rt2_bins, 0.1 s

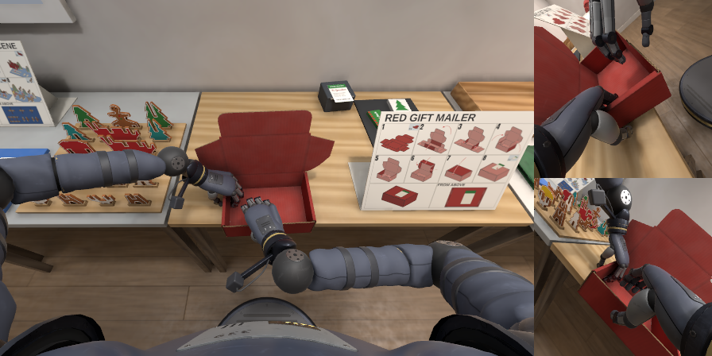R 364 37 885, 35 15 -92, 84 38 38, 51, tips 15 14 124, 21 80 125, 4 79 125, -13 80 122, -27 83 109. L 458 123 822, 0 0 -100, -4 100 0, 26, tips 14 -27 124, 21 -67 126, 4 -67 126, -13 -68 122, -28 -69 109. Base. Head 0 55. Camera 122 -1 1449, 57 0 -82, 0 -100 0

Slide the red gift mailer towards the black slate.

0 132 124 126 128 128 128 119 128 128 128 128 128 128 128 128 128 128 128 128 128 128 128 128 128 128 128 128 128 188 128 128 128 128 128 128 128 128 128 128 128 128 128 128 128 128 128 128 128 128
